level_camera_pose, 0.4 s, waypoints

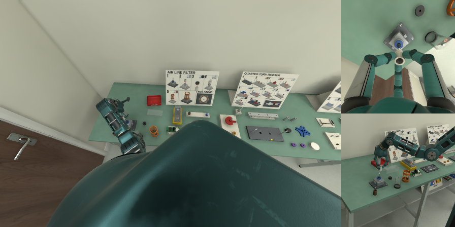R -344 713 391, 0 100 0, 18 0 -98, 20, tips 0 -14 152, 17 10 152, -17 10 152. Base. Camera 1718, 0 87 50, 100 0 0
R414678348500600500518500402020t500500500i500500500m500500500 B500500500

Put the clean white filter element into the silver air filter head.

R414686348500600500518500402005t500506497i488496495m512496494
